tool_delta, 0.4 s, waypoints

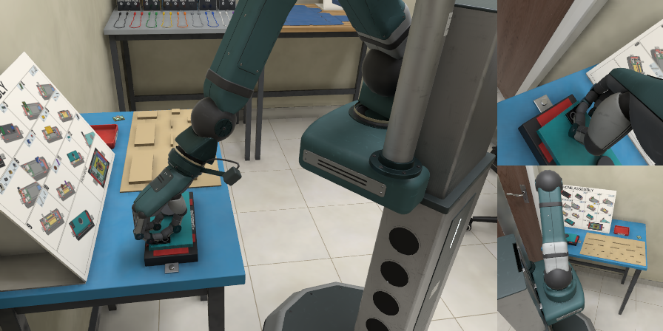R -142 513 572, 0 100 -1, -87 -1 -50, 0, tips 17 40 105, 19 52 106, 6 44 74. Base. Camera 542, 1 53 85, 100 -3 0

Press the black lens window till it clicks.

R500500496502500500500t502512493i502489494m500500495 B500500501
